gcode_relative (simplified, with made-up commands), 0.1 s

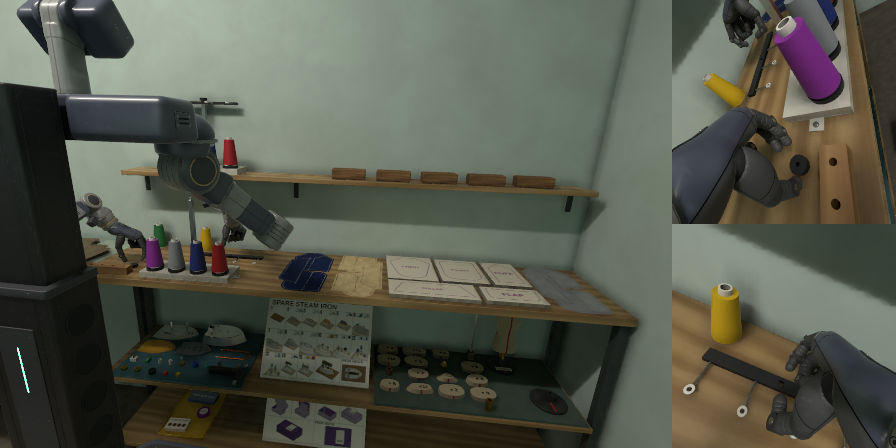R 598 -35 60, 0 32 -95, 100 1 0, 19, tips 17 23 106, 17 70 108, 6 44 75, -10 40 66, -21 39 60. L 450 260 37, 1 -2 -100, -52 85 -2, 40, tips 15 -19 124, 23 -75 125, 6 -75 125, -10 -40 66, -21 -39 60. Base. Camera -632 -634 522, 96 12 -27, 14 -99 3

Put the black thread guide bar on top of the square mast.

T1 G91 G1 X6.0 Y-1.4 Z-8.7 A-3.7 B0.0 C0.4 S19.3
T2 G91 G1 X0.2 Y0.3 Z-0.4 A0.0 B0.0 C0.0 S40.2
